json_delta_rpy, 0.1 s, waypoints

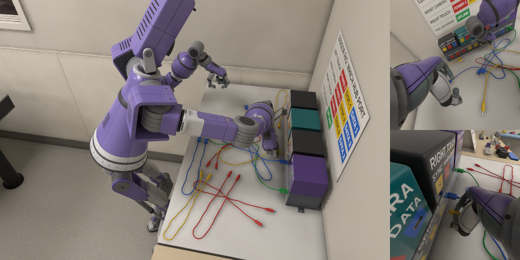R 570 -221 23, 42 -13 -90, -55 -82 -14, 0, tips 17 37 105, 19 56 108, 7 45 63, -10 43 55. L 421 153 169, -2 -17 -98, -89 45 -6, 14, tips 17 -26 107, 17 -68 108, 6 -43 74, -10 -40 66. Base. Camera -40 -968 1041, 20 69 -69, 95 -31 -3

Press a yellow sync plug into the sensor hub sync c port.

{"right": {"position": {"x": 3.1, "y": -1.1, "z": 0.3}, "grip": 0.01, "thumb": {"thumb_x": 4.0, "thumb_y": 21.2, "thumb_z": -14.5}, "index": {"index_x": 4.9, "index_y": -21.3, "index_z": -16.5}, "middle": {"middle_x": 0.0, "middle_y": 0.0, "middle_z": -0.1}, "ring": {"ring_x": 0.0, "ring_y": -0.8, "ring_z": 0.5}}, "left": {"position": {"x": 0.1, "y": -0.4, "z": 0.0}, "rotation": {"roll": 0.2, "pitch": 0.4, "yaw": 0.0}, "thumb": {"thumb_x": -0.2, "thumb_y": 0.0, "thumb_z": -0.8}, "middle": {"middle_x": 0.0, "middle_y": -0.2, "middle_z": -0.6}, "ring": {"ring_x": -0.6, "ring_y": -0.1, "ring_z": -0.4}}, "base": {"forward": 0.3, "left": -0.4, "turn_left": 0.0}}
